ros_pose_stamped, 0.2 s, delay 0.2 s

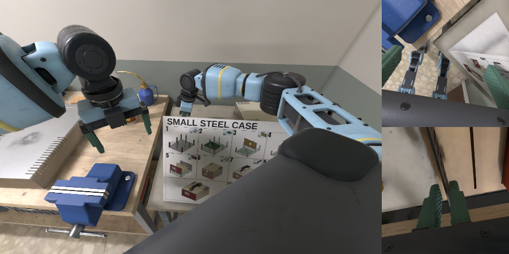R 611 -290 74, 11 16 -98, -82 57 0, 12. L 431 -31 267, 0 0 -100, 0 -100 0, 110. Base. Camera 121 -42 565, 61 -36 -70, -51 -86 0
right_pose: {position: {x: 0.6115, y: -0.2902, z: 0.0744}, orientation: {x: -0.464, y: 0.880, z: 0.045, w: 0.088}}
right_gripper: {position: 0.0121}
left_pose: {position: {x: 0.4312, y: -0.0312, z: 0.2671}, orientation: {x: 1.000, y: 0.001, z: 0.000, w: 0.000}}
left_gripper: {position: 0.1100}
base: {forward: 0.0000, left: 0.0000, turn_left: 0.000}

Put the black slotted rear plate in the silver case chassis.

right_pose: {position: {x: 0.6114, y: -0.2901, z: 0.0769}, orientation: {x: -0.464, y: 0.880, z: 0.045, w: 0.088}}
right_gripper: {position: 0.0001}
left_pose: {position: {x: 0.4312, y: -0.0312, z: 0.2673}, orientation: {x: 1.000, y: 0.001, z: 0.000, w: 0.000}}
base: {forward: -0.0001, left: 0.0000, turn_left: 0.000}
